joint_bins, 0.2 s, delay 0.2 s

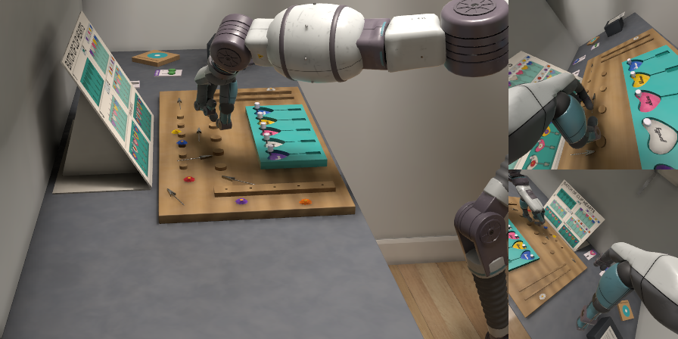R joints 26 143 -35 123 -22 7 153, 537 -546 284, 0 0 -100, 100 0 0, 119, tips 21 -14 152, 30 130 154, 6 130 155. L joints 102 13 -85 63 107 -54 -50, 821 -165 67, 2 -7 -100, -1 100 -7, 7, tips 24 -38 133, 26 -78 135, 9 -54 93. Torso joints 441. Camera 1542 1374 696, -43 -81 -40, -88 47 0

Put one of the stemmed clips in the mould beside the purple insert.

129 129 128 128 128 128 128 255 128 128 128 128 128 128 128 128 128 128 115 133 91 137 108 98 15 128 128 128 128 128 128 128 128 128 127
